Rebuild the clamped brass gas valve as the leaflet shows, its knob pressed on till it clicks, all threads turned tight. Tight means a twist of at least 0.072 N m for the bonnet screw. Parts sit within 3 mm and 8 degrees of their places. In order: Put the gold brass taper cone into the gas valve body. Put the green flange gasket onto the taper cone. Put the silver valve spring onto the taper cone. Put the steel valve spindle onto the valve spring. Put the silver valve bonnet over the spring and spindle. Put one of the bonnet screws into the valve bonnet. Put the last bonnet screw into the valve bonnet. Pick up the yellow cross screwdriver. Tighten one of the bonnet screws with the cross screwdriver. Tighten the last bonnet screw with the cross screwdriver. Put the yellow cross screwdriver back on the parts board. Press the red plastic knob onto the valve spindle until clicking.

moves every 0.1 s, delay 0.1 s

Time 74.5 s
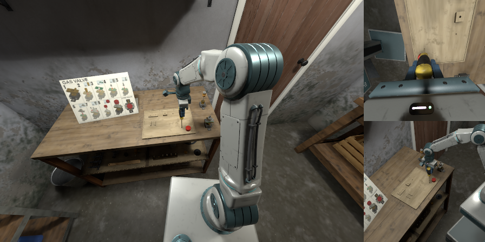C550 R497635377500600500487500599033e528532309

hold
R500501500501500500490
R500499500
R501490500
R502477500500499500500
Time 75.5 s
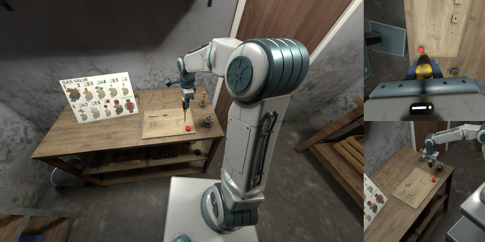C550 R505616379500600500470500595033e533527301

R549483508500481500500
R550492508500481499500
R548501508500481499500
R540509507500484500500
R530514505500488500500
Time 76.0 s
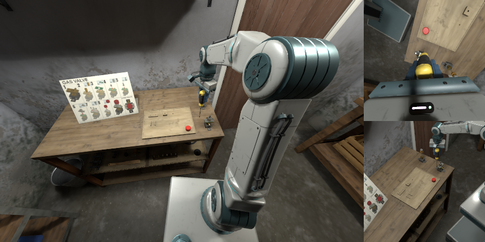C550 R529613383500600500441500581033e540527300

R517513502500493500500
R507509501500496500500
R502504500
hold
hold
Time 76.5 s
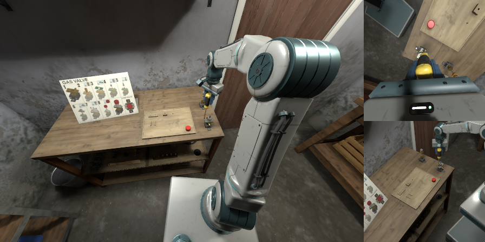C550 R533617384500600500435500576033e542528302

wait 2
R503501501
R506503502
R509505503
R509506503
R507507502
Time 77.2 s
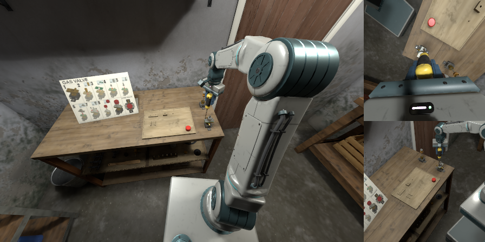C550 R536619385500600500435500576033e543528303

R504507501
R502506500
R501505500
hold
hold
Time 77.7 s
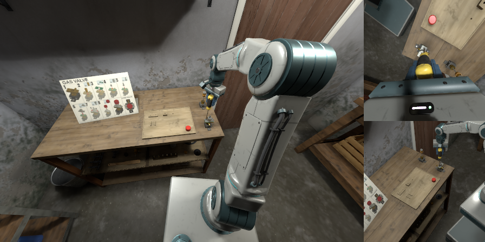C550 R537621385499600500435500576033e544529304

R499503500500525499500
R499503499500550499500
R501504499500564500500
R500504499500565500500
R500504499500565500500
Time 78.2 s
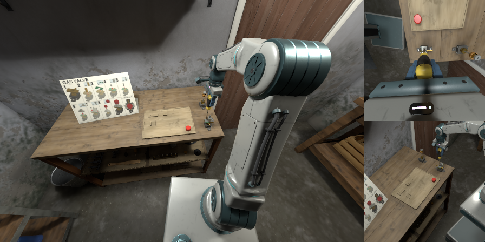C550 R538621385500600500495500600033e541528304

R499504497501565500500
R499504498501566500500
R498504500500566500500
R497504500500566500500
R498504500500565500500
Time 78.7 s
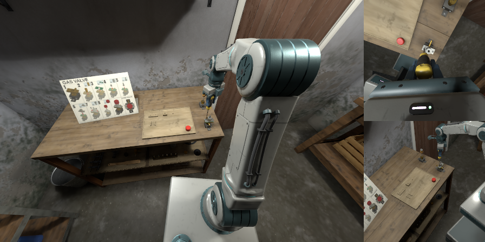C550 R537621384500600499593500538033e536528303

R498504499501565500500
R499504501500565501500
R497504500501566500500e486501501
R497504500501566500500
R498504501501566500500
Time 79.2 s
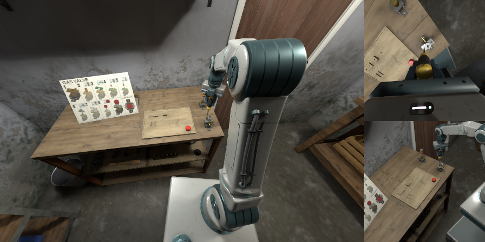C550 R536622384501600500574500433033e530528303

R499504503500565501500
R499504503500565501500
R499504503500565500500
R499503501501566500500
R500503501501566500500
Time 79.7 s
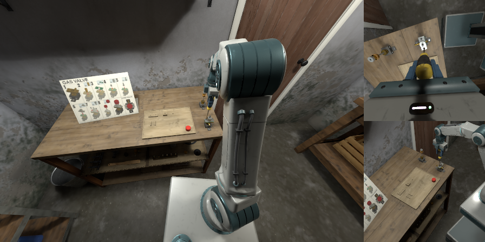C550 R536622385500600500472500404033e525529304

R500503501501566500500
R500503502500561500500
R500503501500540500500
R499503501500517500500
hold
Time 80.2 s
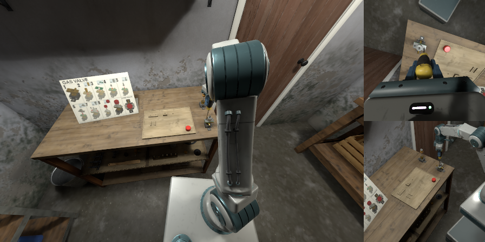C550 R536622385500600500411500454033e521530305

hold
R500500500
R499496500500496500500
R499496500500476500500
R498497499500452500500
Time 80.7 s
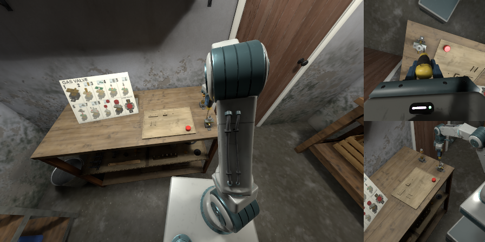C550 R536621385500600500417500444033e521530304

R501499498500438501500
R501499498500436501500
R500500498500436500500
R499500498500435500500
R500500499499435500500
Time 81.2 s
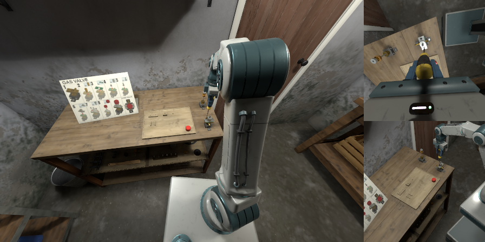C550 R536621384500600500512500401033e528528303

R502499499499435500500
R502500498500436500500
R501500498500436500500
R502500499500435500500
R502500500500435500500
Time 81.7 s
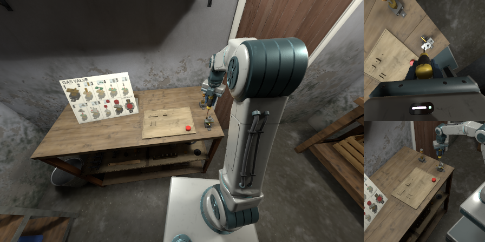C550 R536621384500600500595500467033e533528302

R502500500500435500500
R502499500500435500500
R502499501500435500500
R502500501500435500500
R501500501500435499500
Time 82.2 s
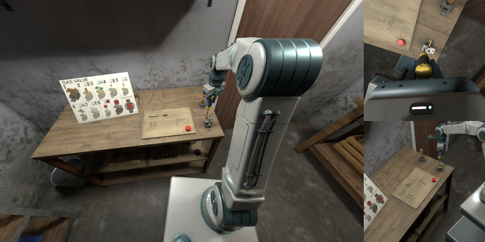C550 R537621384500600500570500571033e537528302

R500500501500435499500
R501500502500435500500
R500500503499436500500
R500500502500436500500e505502503
R498500501500439500500
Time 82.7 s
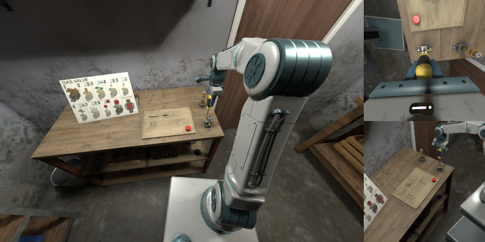C550 R537621385500600500467500594033e541528303

R499502500500460500500
R500505500500487500500
R501505500500522500500
R501503500500548500500
R501504499500562500500
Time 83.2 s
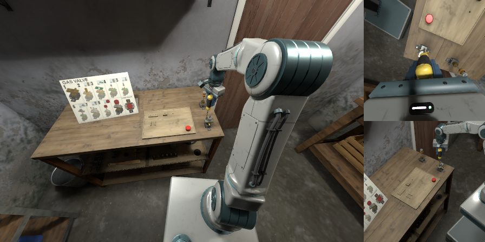C550 R537621385500600500453500588033e542529304

R500503499500565500500
R500503497501566500500
R499503497501566500500
R499504499500566500500
R498504499500566500500
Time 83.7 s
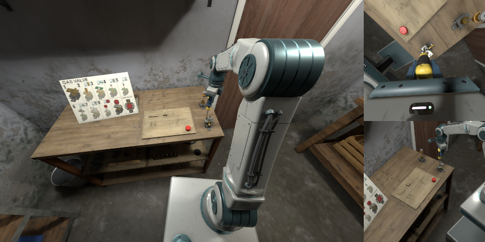C550 R537621384500600501567499575033e537528303

R497504500500566500500
R498504500500566500500
R499504501500566501500
R498504500501566501500
R497504500501566500500
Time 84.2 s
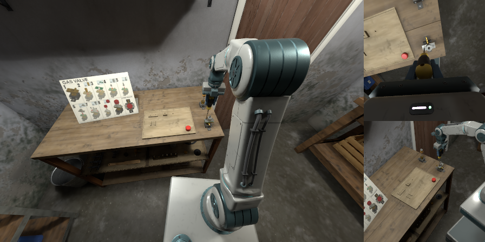C550 R537622384500600499599500483033e533528303

R497504500501566500500
R499504502500566501500
R499503503500566501500
R498503503500566500500e485503504
R499503501501566500500
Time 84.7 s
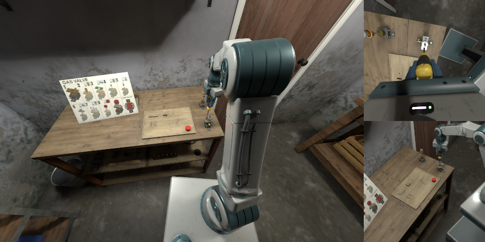C550 R536622384500600499516499401033e527529304

R499503502501566500500
R500503502501566500500
R500503503500566500500
R500503501501562500500
R500503500501541500500
